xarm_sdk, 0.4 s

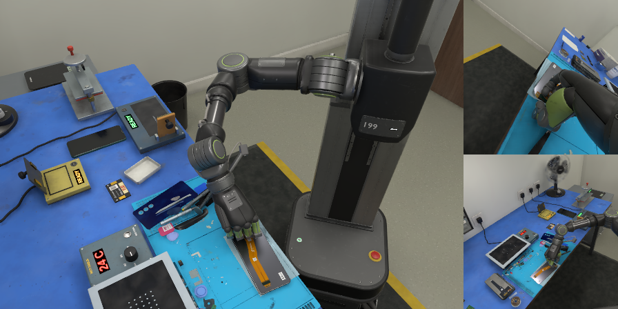R 423 -280 764, -9 15 -99, 74 67 4, 7, tips 19 36 98, 21 69 97, 7 50 70, -12 46 64, -25 44 58. Camera 934 -178 1502, -70 -19 -69, -26 97 -1
arm.set_servo_cartesian([423.5, -279.8, 764.0, 177.9, -9.5, 132.8])
arm.set_gripper_position(69)
arm.move_thumb(18.5, 36.4, 97.8)
arm.move_index(20.5, 68.8, 97.4)
arm.move_middle(6.6, 50.1, 70.3)
arm.move_ring(-11.9, 46.5, 63.6)
arm.move_little(-25.4, 44.0, 57.9)

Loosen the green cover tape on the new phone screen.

arm.set_servo_cartesian([423.4, -279.7, 763.6, 177.9, -9.5, 132.8])
arm.set_gripper_position(13)
arm.move_thumb(19.5, 40.5, 94.3)
arm.move_index(21.5, 62.6, 95.4)
arm.move_middle(6.6, 50.1, 68.3)
arm.move_ring(-11.9, 46.5, 61.6)
arm.move_little(-25.4, 44.1, 55.9)
